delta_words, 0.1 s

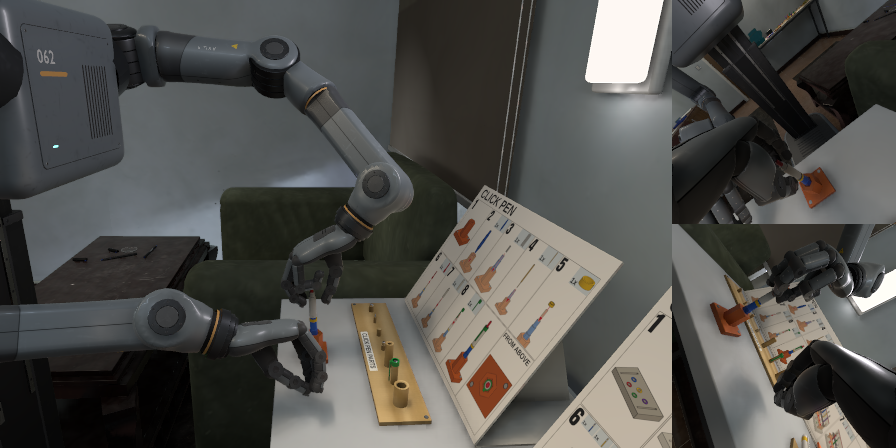R -31 414 557, 56 82 -14, 75 -42 52, 0, tips 17 41 123, 24 52 124, 6 50 124, -13 51 121. L -28 349 705, 0 100 0, 100 0 5, 24, tips 17 -27 124, 25 -67 125, 6 -67 124, -13 -40 66. Base. Camera 466, 1 30 95, 100 -3 0

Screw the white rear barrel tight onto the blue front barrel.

R right 0t500503500i500497499m500500499r499501500 L left 1 near 1 ccw 29 open 1t500500500i500499500m500499500r500500501 B500500500
